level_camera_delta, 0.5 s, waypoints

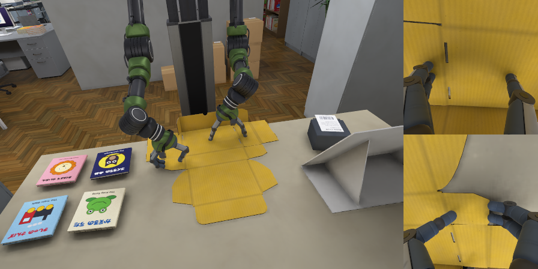R -162 586 597, 10 100 1, -99 10 -14, 50, tips 0 -32 129, 12 35 132, -12 35 132. L 65 579 743, 1 100 -1, -99 1 -13, 126, tips 0 75 146, 12 -74 146, -12 -74 147. Base. Camera 595, -5 61 79, 100 8 0

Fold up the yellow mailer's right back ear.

R531450505500500500485t500500500i500491498m500491498 L499509504501501498491t500499500i500502501m500507503 B500500500
